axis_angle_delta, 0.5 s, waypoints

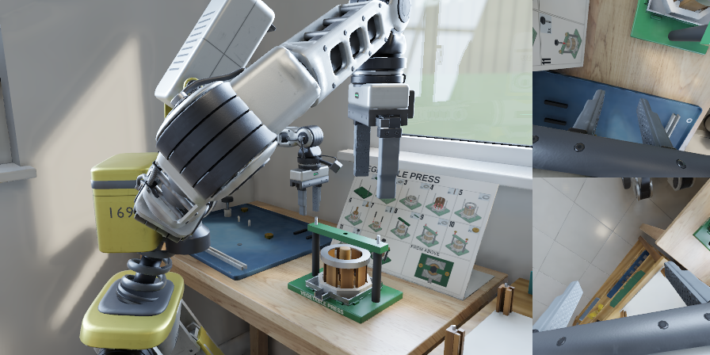R 330 -301 404, 0 0 -100, 0 100 0, 110. L 332 347 163, 1 -1 -100, -77 -64 0, 44. Base. Camera 173 -864 535, 3 97 -22, 100 -3 -2

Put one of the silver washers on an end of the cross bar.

right position: 0.0 0.0 0.0; rotation: -0.86 -0.49 -0.11 0.1
left position: -13.8 11.6 -6.3; rotation: 0.18 0.21 -0.96 1.1
base: 0.0 0.0 0.0
